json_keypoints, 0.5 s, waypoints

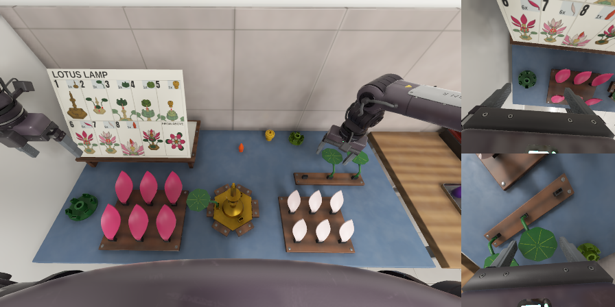R 519 -380 67, 0 0 -100, 51 86 0, 88. L 416 473 231, 0 0 -100, 0 -100 0, 110. Base. Head 0 54. Camera 128 0 628, 58 0 -81, 0 -100 0
{"right": {"points": [519.3, -380.2, 186.9, 491.7, -426.2, 66.8, 546.7, -333.3, 67.1]}, "left": {"points": [416.2, 473.1, 351.5, 415.9, 408.0, 231.6, 415.9, 538.0, 231.4]}, "base": [0.0, 0.0, 0.000], "head": [0.000, 0.946]}

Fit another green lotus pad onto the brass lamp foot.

{"right": {"points": [519.0, -379.5, 187.0, 501.5, -408.3, 66.9, 536.1, -349.7, 67.1]}, "left": {"points": [416.4, 473.5, 351.1, 416.2, 408.4, 231.1, 416.2, 538.4, 231.0]}, "head": [0.002, 0.946]}
